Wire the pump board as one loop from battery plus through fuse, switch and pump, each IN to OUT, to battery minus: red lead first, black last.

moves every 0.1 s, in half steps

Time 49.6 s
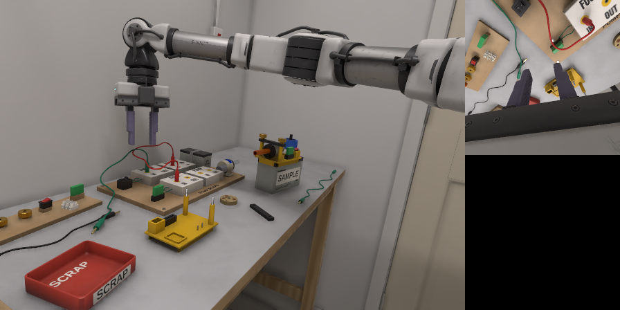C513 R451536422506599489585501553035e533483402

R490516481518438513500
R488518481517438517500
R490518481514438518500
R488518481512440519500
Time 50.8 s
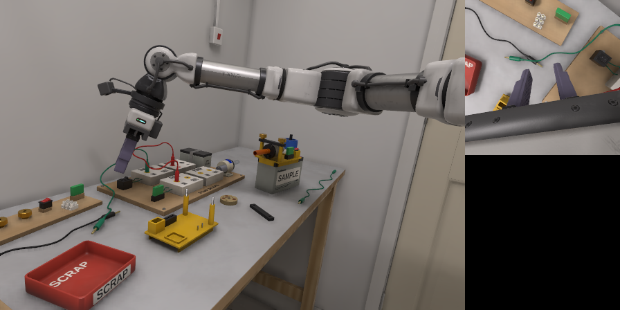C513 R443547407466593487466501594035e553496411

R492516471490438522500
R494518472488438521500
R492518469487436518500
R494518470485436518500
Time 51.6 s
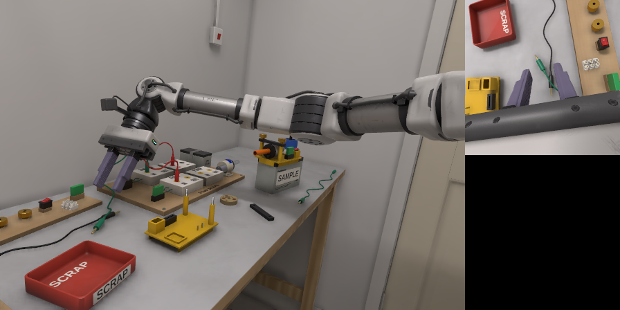C513 R441553396478577441407501536035e541510404

R501522475481444506500
R500526477483452504500
R502534477490468503500
R503540480495484502500
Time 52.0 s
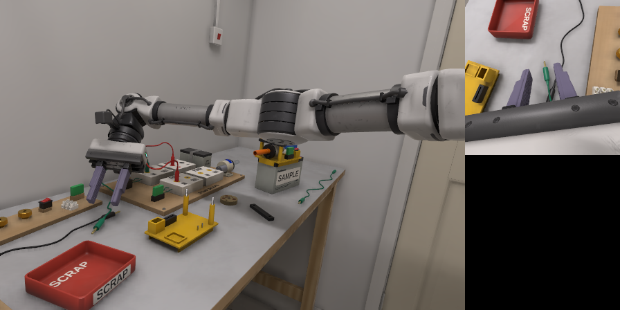C513 R442560390498569427400500502035e524510393

R503536486498494499500
R499526491500498500500
hold
R500504500
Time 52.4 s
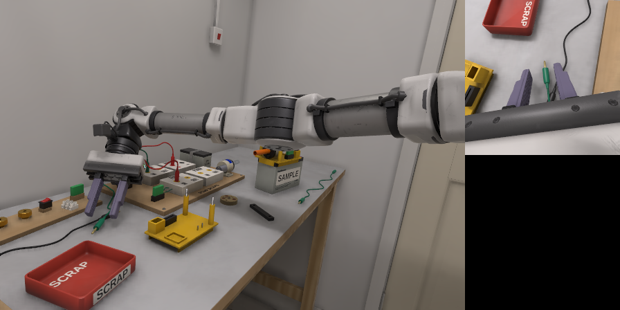C513 R442564388499568427400500500035e522513391

hold
R500500500
R498500499500500500483
R500504500498502499500
R501506498496504500500
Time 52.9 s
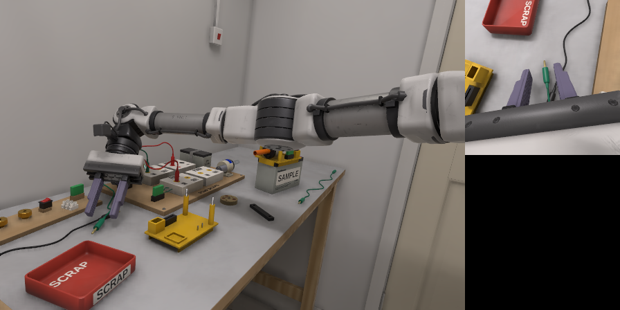C513 R442565388499568427400500501035e522513391

R501508498494504500500
R498508499494504500500
R498508499494504500500
R499508497496504500500
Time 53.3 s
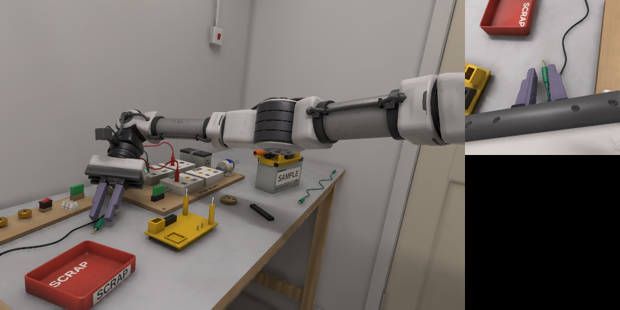C513 R442566388497565424400500504018e522514390

R501508498
R500510500
R500512500
R500512500
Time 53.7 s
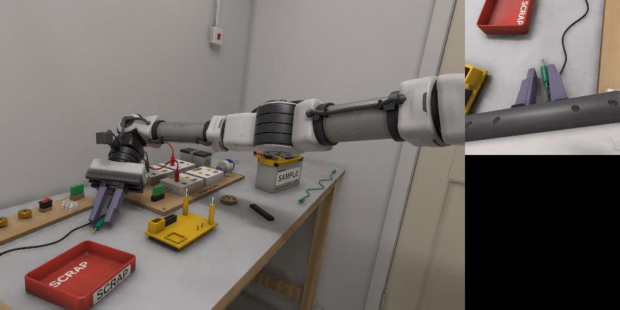C513 R441568388496564423400500505018e522515390

R499510502
R500510500
R500500500
hold
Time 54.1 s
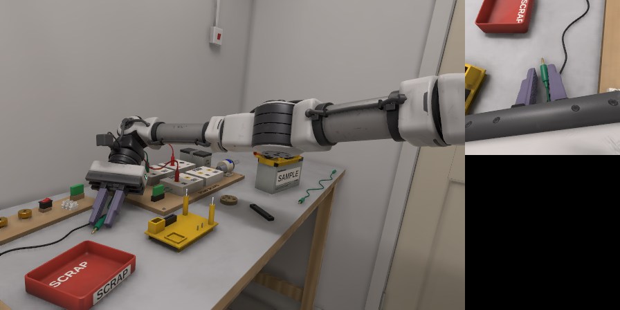C513 R442569388496564423400500505018e521515389

hold
hold
hold
hold
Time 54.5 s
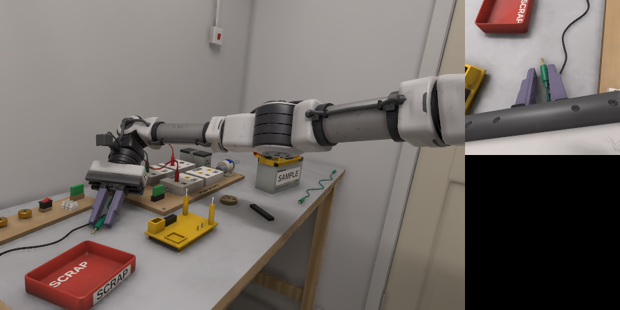C513 R442569388496564423400500505018e522515390

hold
R500498500498500499482
hold
R500500500500500500500
